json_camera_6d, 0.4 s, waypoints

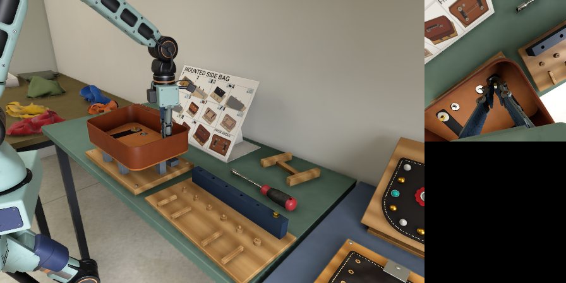R -146 -7 910, -2 91 41, 42 38 -82, 10. Base. Camera 477, 2 -91 -41
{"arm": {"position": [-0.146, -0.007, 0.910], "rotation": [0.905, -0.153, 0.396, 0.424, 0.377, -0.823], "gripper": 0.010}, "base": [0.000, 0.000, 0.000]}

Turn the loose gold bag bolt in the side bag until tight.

{"arm": {"position": [-0.145, -0.007, 0.910], "rotation": [0.902, 0.189, -0.388, -0.431, 0.353, -0.831], "gripper": 0.007}, "base": [0.000, 0.000, 0.000]}
